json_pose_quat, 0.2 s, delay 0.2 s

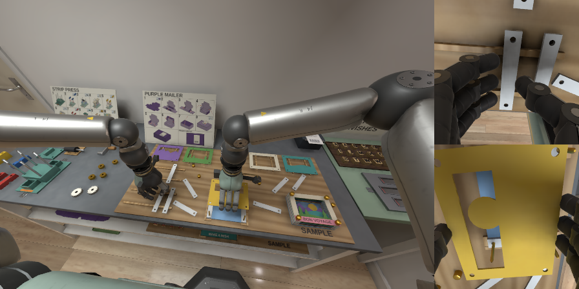R 418 -3 85, -1 1 -100, -100 1 1, 106, tips 0 -65 145, 23 58 147, 0 58 147, -23 58 147. L 403 287 55, -1 -1 -100, 0 -100 1, 16, tips 0 18 145, 23 -16 147, 0 -16 147, -23 -16 147. Base. Camera 137 11 603, 72 8 -69, 11 -99 0
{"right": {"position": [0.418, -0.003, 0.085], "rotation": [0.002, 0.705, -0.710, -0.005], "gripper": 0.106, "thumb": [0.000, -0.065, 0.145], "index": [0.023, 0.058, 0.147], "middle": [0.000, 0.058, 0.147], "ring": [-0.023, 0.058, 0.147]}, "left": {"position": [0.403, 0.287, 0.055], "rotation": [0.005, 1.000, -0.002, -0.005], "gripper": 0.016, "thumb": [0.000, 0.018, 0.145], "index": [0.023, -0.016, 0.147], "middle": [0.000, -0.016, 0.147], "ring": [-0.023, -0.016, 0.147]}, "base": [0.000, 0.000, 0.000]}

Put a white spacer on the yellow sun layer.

{"right": {"position": [0.416, -0.003, 0.079], "rotation": [0.004, 0.705, -0.709, -0.006], "gripper": 0.091, "thumb": [0.000, -0.056, 0.147], "index": [0.023, 0.053, 0.147], "middle": [0.000, 0.053, 0.147], "ring": [-0.023, 0.054, 0.147]}, "left": {"rotation": [0.004, 1.000, -0.002, -0.004], "index": [0.023, -0.015, 0.147], "middle": [0.000, -0.015, 0.147], "ring": [-0.023, -0.015, 0.147]}}
